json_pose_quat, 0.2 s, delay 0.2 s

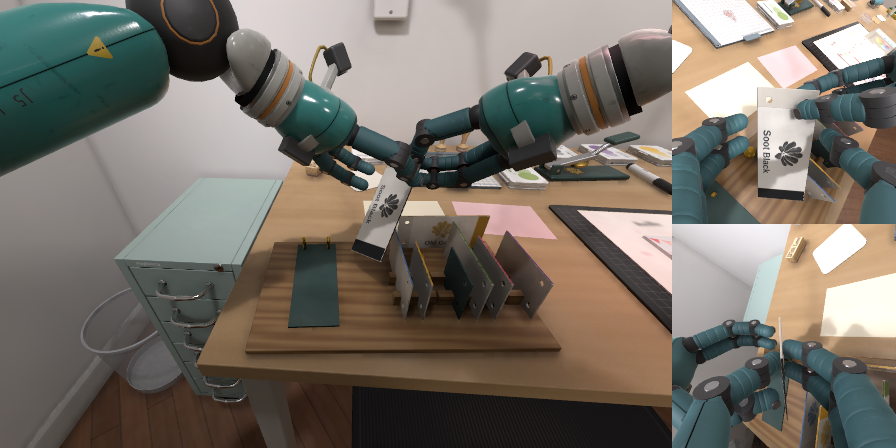R 513 -106 148, 52 62 -59, 21 -76 -61, 0, tips 0 -10 145, 12 6 146, -12 6 147. L 511 -66 136, 27 -72 -64, -76 -57 32, 65, tips 0 42 145, 12 -40 146, -12 -40 146. Base. Head -1 35. Camera 195 -1 285, 82 -1 -57, -2 -100 0
{"right": {"position": [0.513, -0.106, 0.148], "rotation": [0.346, -0.892, -0.004, -0.292], "gripper": 0.000, "thumb": [0.000, -0.010, 0.145], "index": [0.012, 0.006, 0.146], "middle": [-0.012, 0.006, 0.147]}, "left": {"position": [0.511, -0.066, 0.136], "rotation": [0.310, 0.836, -0.347, 0.290], "gripper": 0.065, "thumb": [0.000, 0.042, 0.145], "index": [0.012, -0.040, 0.146], "middle": [-0.012, -0.040, 0.146]}, "base": [0.000, 0.000, 0.000], "head": [-0.017, 0.609]}

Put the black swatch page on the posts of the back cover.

{"right": {"thumb": [0.000, -0.005, 0.144], "index": [0.012, 0.002, 0.145], "middle": [-0.012, 0.002, 0.145]}, "left": {"position": [0.514, -0.076, 0.127], "rotation": [0.310, 0.834, -0.350, 0.291], "gripper": 0.058, "thumb": [0.000, 0.037, 0.145], "index": [0.012, -0.036, 0.146], "middle": [-0.012, -0.036, 0.146]}}
